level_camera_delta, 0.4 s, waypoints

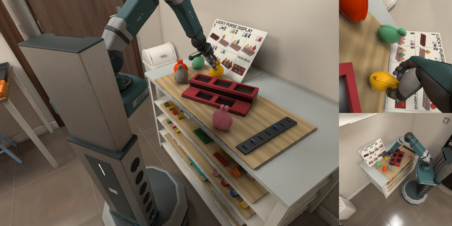R 227 548 1071, 47 87 -16, 22 6 97, 43, tips 14 20 123, 20 77 124, 4 79 123. Base. Camera 1440, -6 63 77, 100 9 0

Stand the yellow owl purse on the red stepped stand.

R500499500500500500537t501479501i501517501m500514502 B500500500
